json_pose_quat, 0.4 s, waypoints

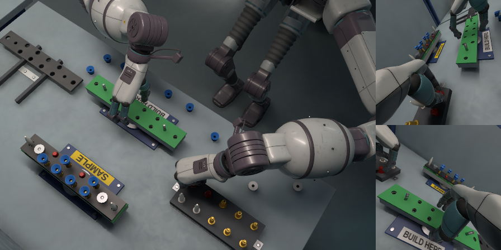R 748 -27 76, 1 0 -100, 100 4 1, 73, tips 22 11 154, 30 104 155, 6 104 155. L 807 245 53, 0 2 -100, -69 72 1, 0, tips 22 -44 153, 24 -72 155, 9 -55 79. Base. Camera 1088 429 1058, -36 -27 -89, -63 78 2
{"right": {"position": [0.748, -0.027, 0.076], "rotation": [0.000, 0.694, 0.720, 0.004], "gripper": 0.073, "thumb": [0.022, 0.011, 0.154], "index": [0.030, 0.104, 0.155], "middle": [0.006, 0.104, 0.155]}, "left": {"position": [0.807, 0.245, 0.053], "rotation": [0.004, -0.373, 0.928, 0.007], "gripper": 0.000, "thumb": [0.022, -0.044, 0.153], "index": [0.024, -0.072, 0.155], "middle": [0.009, -0.055, 0.079]}, "base": [0.000, 0.000, 0.000]}

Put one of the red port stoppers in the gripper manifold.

{"right": {"position": [0.751, -0.055, 0.101], "rotation": [0.000, 0.691, 0.723, 0.004], "gripper": 0.071, "thumb": [0.022, 0.012, 0.154], "middle": [0.006, 0.103, 0.155]}, "left": {"position": [0.802, 0.218, 0.099], "thumb": [0.024, -0.052, 0.151], "index": [0.025, -0.064, 0.154]}}
